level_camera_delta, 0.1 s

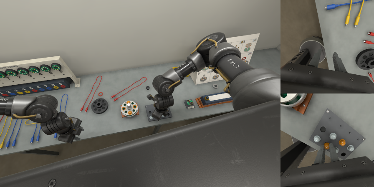R 111 706 251, 0 100 0, 53 0 85, 16. L -333 671 132, 0 100 0, 20 0 98, 38. Base. Head -15 60. Camera 1543, 0 87 50, 100 0 0

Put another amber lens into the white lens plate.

R496472501500496500496 L500500500 B500500500
